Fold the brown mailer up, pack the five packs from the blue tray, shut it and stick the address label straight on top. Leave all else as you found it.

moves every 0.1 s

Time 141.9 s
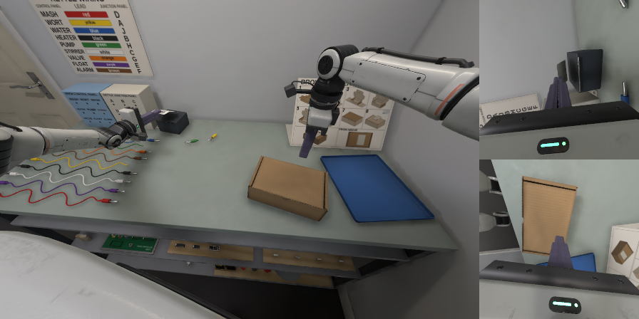C545 R551591349500600500534500594000e578522280 L404595429527516595496599485000e387543302 E520545

hold
hold
L519500486
L539500473500501500500
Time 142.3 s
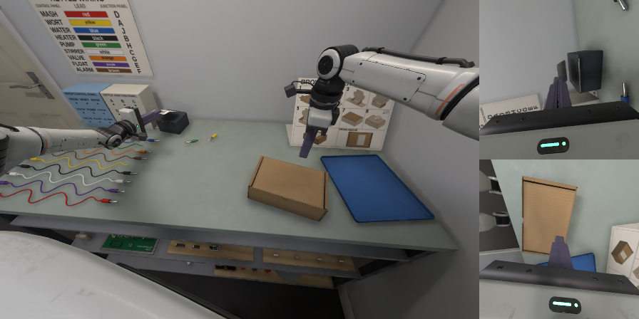C545 R551591349500600500534500594000e578522279 L407595426528516595496599485000e385543300 E520545

L546498467
L546499467
L545500468500501501500
L545500468
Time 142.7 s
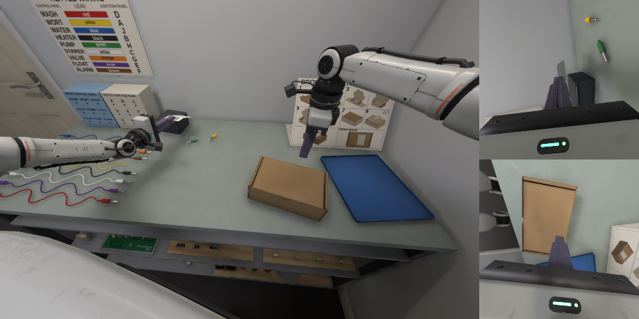C545 R551591349500600500534500594000e578522280 L427595412528516595495599485000e379542294 E520545

L546499468500502500500
L546500467e502499503
L545500468e505498507
L546500468500501500500e508501510
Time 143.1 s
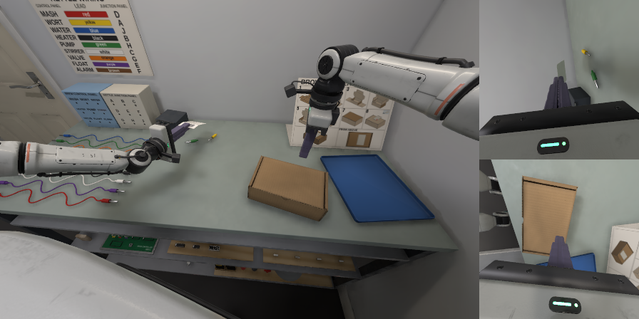C545 R551591349500600500534500594000e578522280 L447595398530516594495599485000e380541294 E520545

R500500500500501500500 L546500468e512503514
L545500468500501500500
L545500469500502500500
L545500468
